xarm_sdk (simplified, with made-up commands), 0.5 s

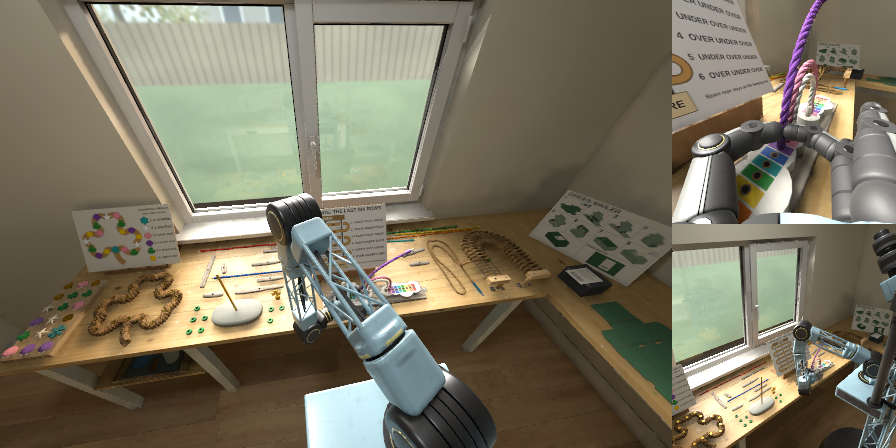R 546 -25 66, 46 -88 -6, -89 -46 1, 0, tips 0 -13 158, 30 106 171, 0 9 161, -30 95 176. Base. Camera 23 188 906, 75 -14 -65, -19 -98 0
arm.set_servo_cartesian([545.6, -24.6, 66.5, 172.4, -86.5, -54.7])
arm.set_gripper_position(0)
arm.move_thumb(0.0, -13.2, 158.4)
arm.move_index(30.3, 106.3, 171.4)
arm.move_middle(0.0, 9.0, 160.8)
arm.move_ring(-30.3, 95.2, 176.0)
base.move(0.0, 0.0, 0.0)

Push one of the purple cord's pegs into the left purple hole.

arm.set_servo_cartesian([545.7, -24.4, 60.3, 171.5, -86.4, -53.8])
arm.move_thumb(0.0, -8.8, 155.9)
arm.move_index(30.3, 115.4, 164.3)
arm.move_middle(0.0, 2.0, 157.4)
arm.move_ring(-30.3, 110.3, 167.8)
base.move(-0.1, 0.0, 0.0)
